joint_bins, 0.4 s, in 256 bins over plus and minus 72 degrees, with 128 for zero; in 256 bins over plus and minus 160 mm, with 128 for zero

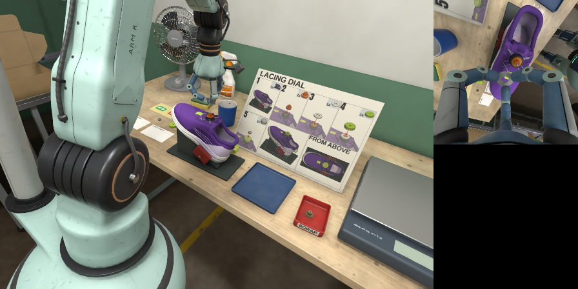R joints -16 13 109 -2 52 -158, 424 122 216, 1 0 -100, -100 9 -1, 23, tips 0 -21 132, 16 9 132, -17 10 132. Torso joints 306. Base. Camera -149 -314 572, 67 45 -59, 60 -80 6

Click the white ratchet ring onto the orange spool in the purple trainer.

132 128 136 128 120 128 14 128 128 128 128 128 128 128 128 128 128 128 128 128
